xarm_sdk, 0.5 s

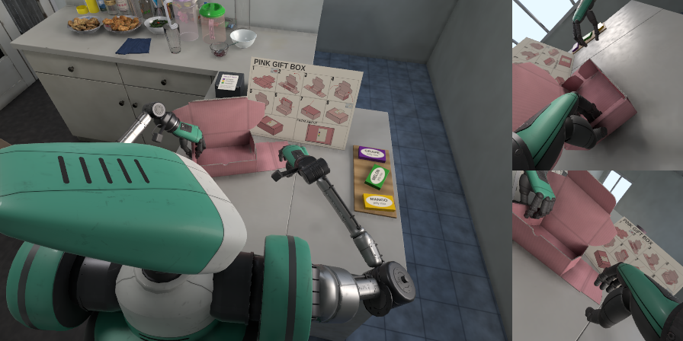R 558 -222 886, 29 10 -95, 89 33 31, 44, tips 15 18 124, 20 76 125, 4 76 125, -13 78 121, -28 79 109. L 614 109 854, 0 0 -100, -15 99 0, 3, tips 18 -35 124, 24 -54 126, 4 -53 124, -12 -51 122, -27 -55 109. Base. Camera -133 -155 1672, 64 3 -76, 7 -100 2
right.set_servo_cartesian([557.8, -221.8, 885.8, 162.1, 0.1, 110.1])
right.set_gripper_position(389)
right.move_thumb(15.4, 17.6, 124.3)
right.move_index(20.4, 76.5, 125.4)
right.move_middle(3.7, 76.5, 125.1)
right.move_ring(-12.7, 77.5, 121.5)
right.move_little(-27.6, 79.4, 109.2)
left.set_servo_cartesian([614.4, 108.8, 853.7, 179.8, 0.3, -171.6])
left.set_gripper_position(30)
left.move_thumb(17.8, -35.1, 124.4)
left.move_index(23.9, -54.0, 125.8)
left.move_middle(4.5, -53.0, 124.4)
left.move_ring(-12.4, -51.4, 122.1)
left.move_little(-27.1, -54.5, 108.7)
base.move(0.0, 0.0, 0.0)

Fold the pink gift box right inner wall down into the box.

right.set_servo_cartesian([590.2, -289.0, 861.2, 158.0, 0.4, 118.4])
right.set_gripper_position(397)
right.move_thumb(15.5, 16.7, 124.2)
right.move_index(20.1, 76.9, 125.4)
right.move_middle(3.7, 76.4, 125.2)
right.move_ring(-12.7, 77.4, 121.5)
right.move_little(-27.6, 79.7, 109.2)
left.set_servo_cartesian([615.1, 108.7, 852.1, 179.6, -0.2, -186.0])
left.set_gripper_position(0)
left.move_thumb(19.0, -67.2, 108.8)
left.move_index(18.9, -33.2, 116.0)
left.move_middle(4.7, -45.9, 120.9)
left.move_ring(-11.8, -47.4, 120.0)
left.move_little(-27.1, -54.6, 108.7)
base.move(0.2, 0.1, 0.0)
